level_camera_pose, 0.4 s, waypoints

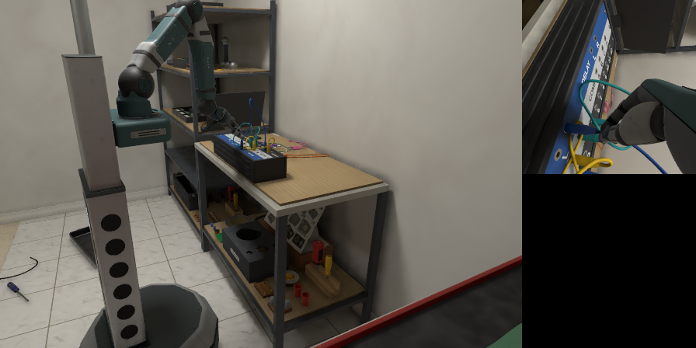R -89 387 1526, 66 75 2, 3 -6 100, 0, tips 12 48 124, 16 59 125, 6 44 72. Base. Camera 1339, 0 35 94, 100 0 0
R478597631566575502503494600000t500500500i500500500m500500500 B500500500

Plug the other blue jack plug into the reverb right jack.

R478600631566575502504495600000t508535481i506468484m500500496
